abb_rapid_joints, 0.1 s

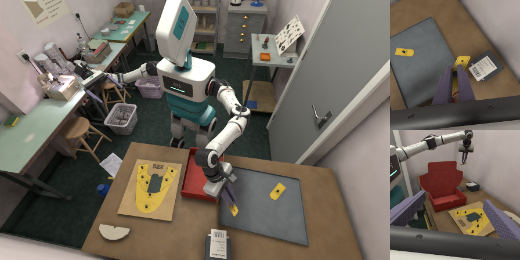R joints 28 59 15 99 -45 94 -38, 392 -278 428, 14 96 -23, 98 -16 -10, 128. L joints 110 39 -98 48 -112 104 87, 588 523 342, 4 49 -87, 100 -8 0, 11. Torso joints 384. Base. Camera 843 507 1078, -54 -31 -79, -48 88 -2
T_ROB_R: MoveAbsJ [28.0,59.3,14.9,98.9,-44.5,93.7,-38.5], vmax, fine, tool0;
T_ROB_R: g_MoveTo 128.0;
T_ROB_L: MoveAbsJ [110.2,39.2,-98.2,48.2,-111.7,104.2,86.7], vmax, fine, tool0;
T_ROB_L: g_MoveTo 11.3;
Set_torso [383.7];
Set_base [0.0,0.0,0.0];

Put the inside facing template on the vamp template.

T_ROB_L: MoveAbsJ [108.8,32.5,-97.5,44.9,-111.3,104.5,89.0], vmax, fine, tool0;
T_ROB_L: g_MoveTo 0.0;
